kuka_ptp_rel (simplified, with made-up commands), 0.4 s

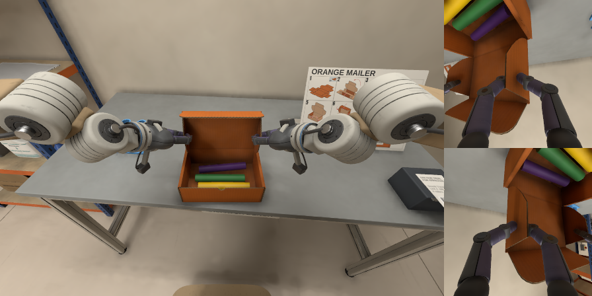R joints 90 36 -79 125 -68 -42 50, 489 -109 966, 72 37 -59, -46 89 0, 0, tips 0 -9 144, 0 7 145. L joints 101 37 -94 125 -56 -40 52, 491 111 968, 71 -37 -59, 46 89 -1, 0, tips 0 5 145, 0 -10 147. Torso joints 428. Base. Head 0 45. Camera 109 0 1299, 71 0 -71, 0 -100 0

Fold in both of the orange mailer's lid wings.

R: PTP_REL {A1 -12.23, A2 5.84, A3 -0.47, A4 8.64, A5 14.95, A6 -13.36, A7 -14.67}
R: SET_thumb({thumb_x 0.0, thumb_y -1.0, thumb_z 0.3})
L: PTP_REL {A1 -11.17, A2 5.44, A3 -1.08, A4 7.91, A5 14.27, A6 -14.29, A7 -14.99}
L: GRIP(0.1)
